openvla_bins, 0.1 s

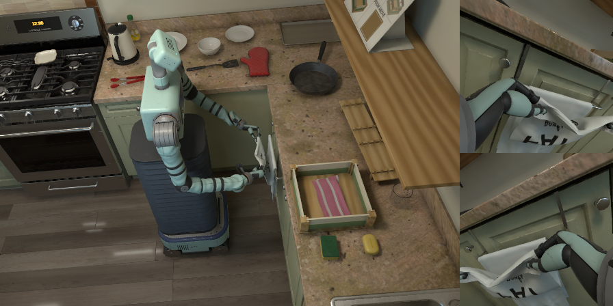R 167 71 2105, 21 -46 86, 98 10 -18, 0, tips 13 34 105, 18 41 105, 4 40 106. L 157 -76 2231, 31 90 -32, -95 28 -14, 0, tips 14 -35 105, 19 -44 106, 5 -40 105. Base. Camera 2421, -7 -65 -76

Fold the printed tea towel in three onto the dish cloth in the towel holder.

128 124 123 128 128 128 1 128 128 128 128 128 128 128 128 128 128 124 123 128 128 128 0 128 128 128 128 128 128 128 128 128 128 128 128
